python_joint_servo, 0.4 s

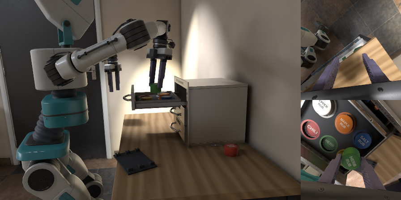R joints 114 32 -95 86 -63 105 37, 446 -160 286, -16 -1 -99, 32 -95 -4, 51. L joints 108 79 -90 127 -76 102 6, 330 329 210, 0 0 -100, 70 72 0, 64. Torso joints 292. Base. Camera 110 -1110 417, 30 93 -20, 95 -31 -4
right.servo_j([1.995, 0.556, -1.661, 1.496, -1.094, 1.827, 0.646])
right.gripper.move(0.051)
left.servo_j([1.892, 1.371, -1.573, 2.220, -1.328, 1.777, 0.104])
left.gripper.move(0.064)
torso.move(0.292)
base.move(0.000, 0.000, 0.000)

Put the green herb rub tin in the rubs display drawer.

right.servo_j([1.970, 0.305, -1.679, 1.492, -1.110, 1.804, 0.417])
right.gripper.move(0.045)
left.servo_j([1.891, 1.372, -1.574, 2.221, -1.329, 1.775, 0.104])
